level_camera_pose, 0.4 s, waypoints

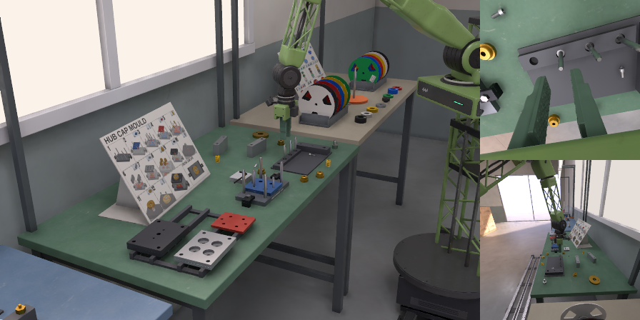R 160 685 1935, 0 100 0, 49 0 87, 26. Base. Camera 788, -1 37 93, 100 2 0
R540671734500600500549500587026 B500500500

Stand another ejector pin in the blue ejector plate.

R540684734
